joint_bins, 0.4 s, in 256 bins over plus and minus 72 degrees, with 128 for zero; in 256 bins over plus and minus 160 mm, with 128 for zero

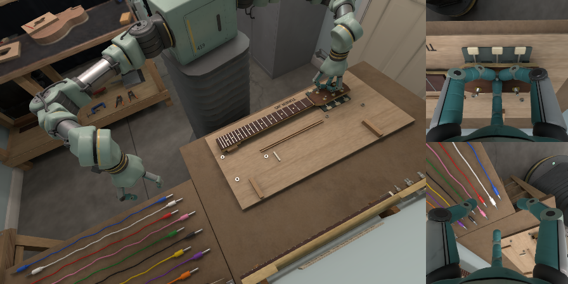R joints 91 77 -83 101 -129 120 52, 420 -483 164, 0 0 -100, -36 93 0, 80, tips 0 -48 147, 42 24 147, -42 24 147. L joints 67 61 -73 112 -137 108 124, 446 332 51, 4 -1 -100, -35 94 -2, 8, tips 0 12 132, 10 -5 132, -10 -6 133. Torso joints 397. Base. Camera 779 -344 739, -51 17 -84, 55 82 -16

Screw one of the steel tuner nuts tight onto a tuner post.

128 128 128 128 128 128 128 143 128 128 128 128 128 128 128 128 128 139 129 112 129 134 118 60 0 128 128 128 127 128 127 129 128 127 128 128 128 128
